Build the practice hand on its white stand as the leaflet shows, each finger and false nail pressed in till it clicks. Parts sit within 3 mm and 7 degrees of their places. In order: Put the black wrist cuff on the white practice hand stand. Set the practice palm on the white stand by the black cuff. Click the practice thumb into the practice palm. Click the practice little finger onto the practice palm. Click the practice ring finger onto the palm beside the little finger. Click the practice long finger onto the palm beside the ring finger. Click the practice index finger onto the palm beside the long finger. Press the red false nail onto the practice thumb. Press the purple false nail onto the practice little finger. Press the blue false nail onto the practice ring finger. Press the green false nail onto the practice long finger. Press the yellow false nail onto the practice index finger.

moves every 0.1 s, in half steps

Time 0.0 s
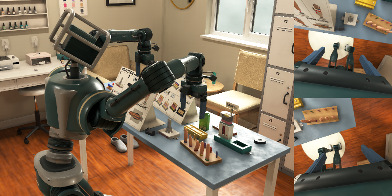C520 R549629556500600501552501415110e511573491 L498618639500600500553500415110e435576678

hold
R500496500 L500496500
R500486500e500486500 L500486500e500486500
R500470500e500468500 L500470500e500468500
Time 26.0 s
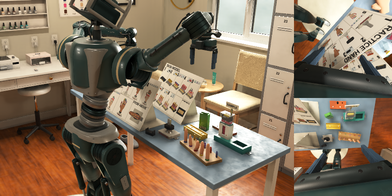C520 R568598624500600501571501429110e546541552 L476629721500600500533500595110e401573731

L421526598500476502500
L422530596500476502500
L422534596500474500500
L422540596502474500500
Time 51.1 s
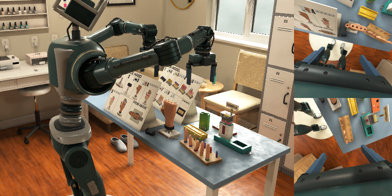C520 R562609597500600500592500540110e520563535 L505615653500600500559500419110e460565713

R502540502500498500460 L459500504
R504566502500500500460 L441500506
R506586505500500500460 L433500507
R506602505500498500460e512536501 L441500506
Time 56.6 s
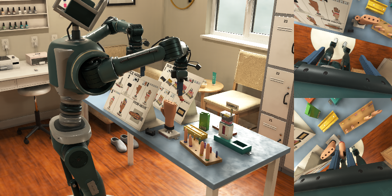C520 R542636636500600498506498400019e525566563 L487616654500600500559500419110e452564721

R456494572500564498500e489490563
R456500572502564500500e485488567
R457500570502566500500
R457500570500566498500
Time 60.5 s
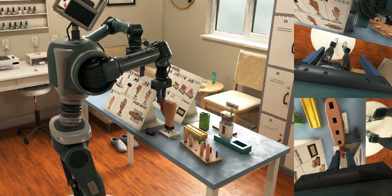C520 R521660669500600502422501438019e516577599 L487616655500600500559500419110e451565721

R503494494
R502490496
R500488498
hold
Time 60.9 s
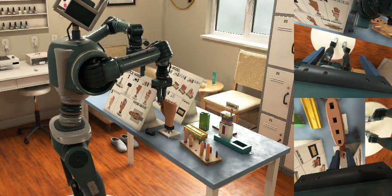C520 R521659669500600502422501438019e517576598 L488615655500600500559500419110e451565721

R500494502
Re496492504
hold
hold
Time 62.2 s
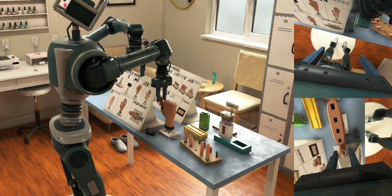C520 R522657669500600501422501438032e516574598 L487616655500600500559500419110e451564721

R507440489500486500500
R514436477500470500500
R522458464500454500500e514478461
R526486459500444502500e516492459
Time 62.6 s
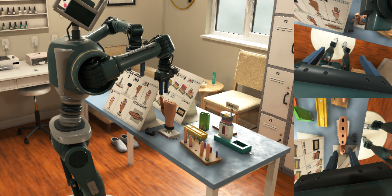C520 R525646663500600502441501419032e518568592 L487616655500600500559500419110e451564721

R529500455500440502500e520504458
R531502455500438500500e520508458
R529502455500438500500e518508458
R529500455498438502500e514506459
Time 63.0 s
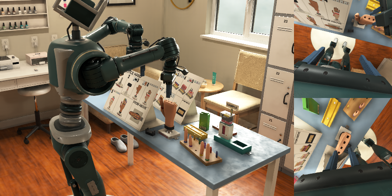C520 R532646653499600501483501402032e522569582 L487615655500600500559500419110e451565721

R531500455498438502500e512504461
R529502455500438500500
R529502455500438500500
R529500455498438500504
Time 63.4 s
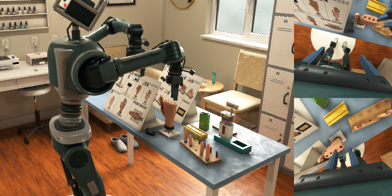C520 R538646644499600500529500404032e525571573 L487615655500600500559500419110e451565721

R531500455498438500500
R531500457500438500500e506506460
R529504455500438500500e504502460
R529506455500438500500
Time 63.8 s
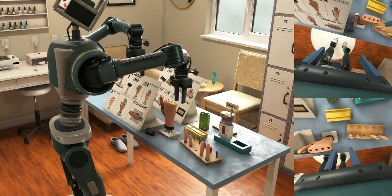C520 R545647634500600500569500428036e527572564 L487615655500600500559500419110e451565721

R531520455500438500500
R531534455498438500500
R529544455498438500500
R529546457500438500500e503524472
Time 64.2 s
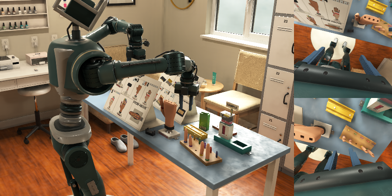C520 R551654624501600499594499466036e528578556 L487616655500600500559500419110e451564721

R529548457500438500500
R528548459500438500500
R523548468500438500500
R516548478500442500500
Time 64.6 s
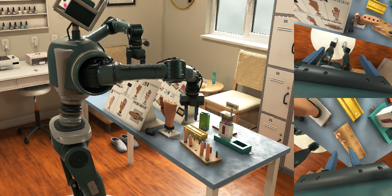C520 R557665616501600499599499511036e528584551 L487615654500600500559500419110e451565721

R507544491500448500500e502522502
R502538496500456500500e501514506
R500528500500468500500
R498520500500478500500
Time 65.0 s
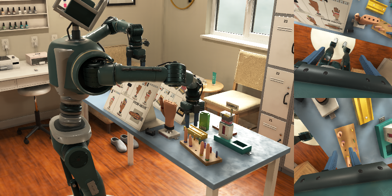C520 R557672615501600500592499540036e529588552 L487615655500600500559500419110e451564721

R500510502
hold
R500500500500500500500
hold
R500504500
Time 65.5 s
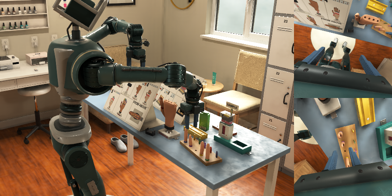C520 R557673615501600500591499542036e529589552 L487615655500600500559500419110e451564721

R498520500
R498540502502498500500
R498558500
R500564500500500500500
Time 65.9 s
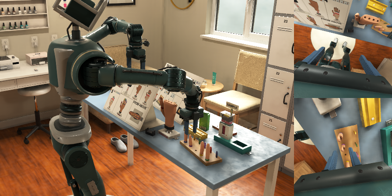C520 R557683615501600500590499543036e529593553 L487615655500600500559500419110e451564721

R500552500
R500536502
R500522500
R500514498
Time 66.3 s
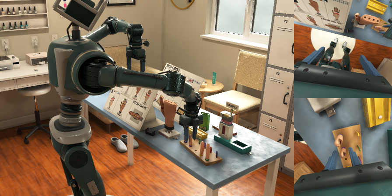C520 R557690615501600500590499543036e528599555 L487615655500600500559500419110e451564721

hold
hold
R500500500500500500464
hold
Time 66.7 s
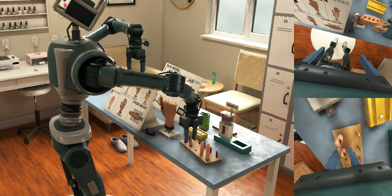C520 R557691615501600500590499543029e528599555 L487615655500600500559500419110e451564721

hold
hold
hold
hold
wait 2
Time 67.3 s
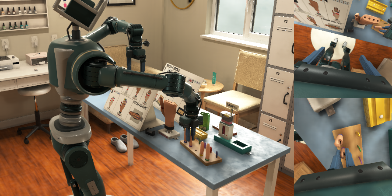C520 R557691615501600500590499543015e528599555 L487615655500600500559500419110e451564721

R500478500500502500500e502480498
R500456502500508500500
R500442500500526500500
R498440500500544502500
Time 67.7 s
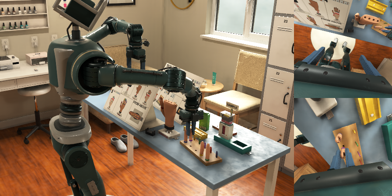C520 R557683615501600500594499535015e529594554 L487615655500600500559500419110e451564721

R500440500500554502500
R500446500498558500500e499468494
R500450500498560500500e499468494
R500450500500562500500e499470494
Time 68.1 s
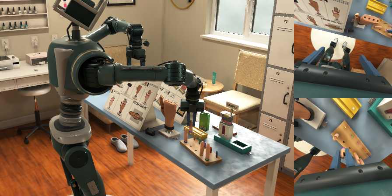C520 R557671615501600499600499493015e528587552 L487615655500600500559500419110e451564721

R500450500500562502500e498472496
R500450500500562502500e497470494
R500448500500562500500
R498450500498560500500
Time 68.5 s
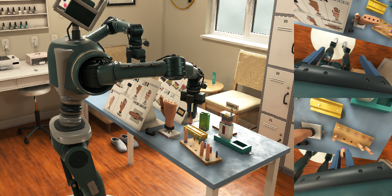C520 R557658615500600500583500444015e528581550 L487615655500600500559500419110e451564721

R495454508500560500500
R492456515500562500500
R485460525500562500500e497472514
R480462534500560500500e498472524
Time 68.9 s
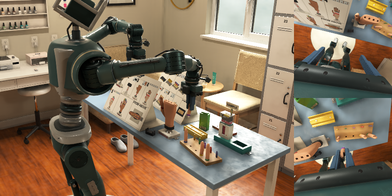C520 R555649619500600500549501413015e527575551 L487615655500600500559500419110e451564721

R476464538500560502500e497474528
R476466540500562502500
R478466540500562500500
R478466540500562500500
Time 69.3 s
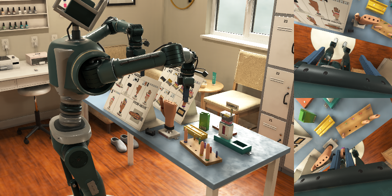C520 R549641628499600501505501400015e526570557 L487616655500600500559500419110e451565721

R478466538500562500500
R476468538500562500500e491472529
R476478540502560498500e491474531
R476488540502560498500e493482531
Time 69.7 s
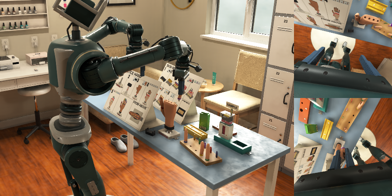C520 R544636637500600502461502408015e525565563 L487616655500600500559500419110e451565721

R478496538500560500500e493486533
R480498536500560500500
R481506532500552500500
R485514527502542498500
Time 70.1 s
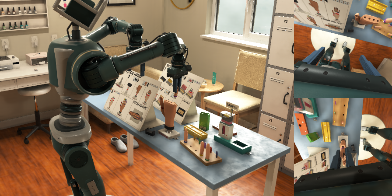C520 R540636643500600502430502429015e523563570 L487615655500600500559500419110e451564721

R490526517502528498500
R493532509500516500500
R498522504
R500506502500502500500
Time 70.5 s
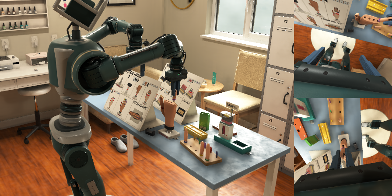C520 R538641646501600503420502440015e523565573 L487616655500600500559500419110e451564721

hold
hold
hold
R502504496496502498500
R505508494494504497500
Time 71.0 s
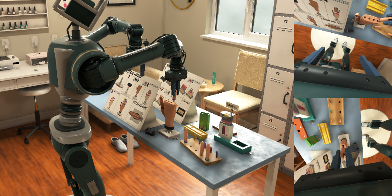C520 R539641646501600502420502440015e523565574 L487615655500600500559500419110e451564721

R502510498
R500512500498500500500
R500512500
R500512498
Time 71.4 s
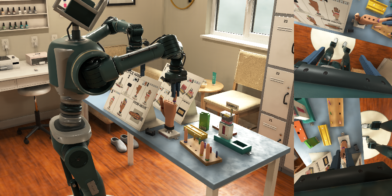C520 R539644645502600500419502441015e523566575 L487615655500600500559500419110e451564721

R500512498
R500510500
R500506500
hold
